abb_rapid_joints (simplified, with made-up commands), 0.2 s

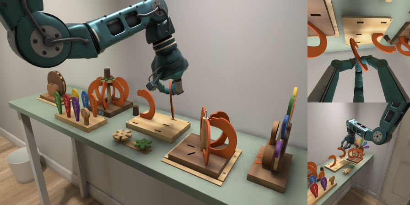R joints 7 12 96 -19 -92 -72, 534 -41 158, 48 28 -83, 24 87 43, 0, tips 0 -6 150, 11 6 152, -5 3 151. Torso joints 830. Base. Camera 18 -446 381, 68 63 -37, 68 -73 -1
MoveAbsJ [6.9,11.5,95.6,-18.5,-91.6,-72.2], v10, fine, tool0;
g_MoveTo 0.1;
Set_thumb [0.0,-6.5,150.3];
Set_index [10.8,6.2,152.0];
Set_middle [-5.4,3.1,151.1];
Set_torso [830.5];
Set_base [0.0,0.0,0.0];

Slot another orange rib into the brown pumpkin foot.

MoveAbsJ [8.6,8.6,99.4,-20.6,-95.1,-65.0], v150, fine, tool0;
g_MoveTo 20.4;
Set_thumb [0.0,12.2,138.4];
Set_index [-17.1,-10.2,129.9];
Set_middle [20.5,-11.2,129.4];
Set_base [-0.1,0.0,0.0];
